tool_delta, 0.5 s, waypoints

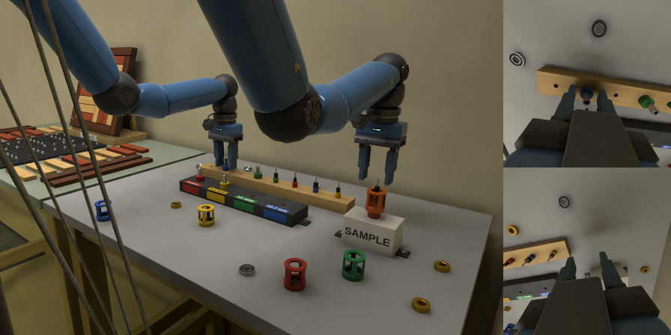R 276 250 742, 0 100 0, 79 0 -62, 46. L -76 305 1015, 0 100 0, 79 0 -61, 42. Base. Camera 1203, 0 30 95, 100 0 0

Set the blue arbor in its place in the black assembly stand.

R500500500500500500500 L500500506500500500460 B500500500
